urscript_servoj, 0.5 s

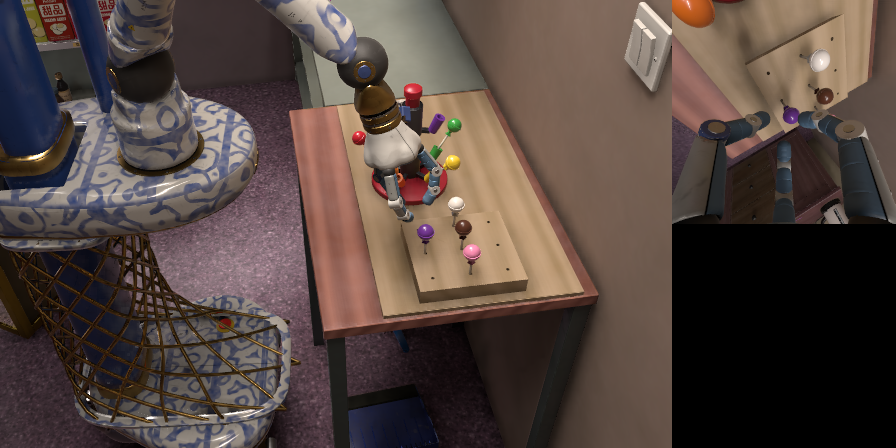R joints 51 24 32 116 -33 27 52, 502 -206 137, 29 -17 -94, 62 -72 32, 37, tips 0 -27 146, 23 14 146, -23 13 146. Torso joints 543. Base. Camera 390 -1074 916, -1 73 -69, 100 -2 -4
servoj([0.8951, 0.4188, 0.5649, 2.0195, -0.5779, 0.4789, 0.9075])
rq_move(188)
set_thumb([0.000, -0.027, 0.146])
set_index([0.023, 0.014, 0.146])
set_middle([-0.023, 0.013, 0.146])
set_torso([0.543])
set_base([0.000, 0.000, 0.0000])

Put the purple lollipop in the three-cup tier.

servoj([0.9007, 0.5033, 0.5464, 1.9471, -0.5831, 0.4749, 0.8702])
set_index([0.023, 0.013, 0.146])
set_middle([-0.023, 0.014, 0.147])
